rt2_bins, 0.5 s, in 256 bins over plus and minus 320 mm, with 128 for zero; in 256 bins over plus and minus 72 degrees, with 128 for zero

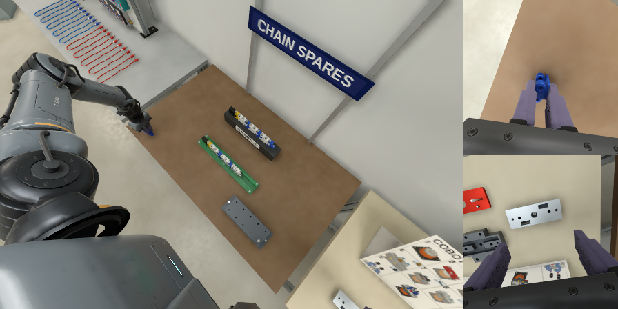R 340 -486 187, 0 0 -100, 0 100 0, 94. L 202 692 40, 0 0 -100, 95 31 0, 18. Base. Head 47 69. Camera 198 41 920, 25 27 -93, 73 -68 0

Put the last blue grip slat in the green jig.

0 128 128 128 128 128 128 0 136 108 151 128 128 125 255 128 128 128 128 128
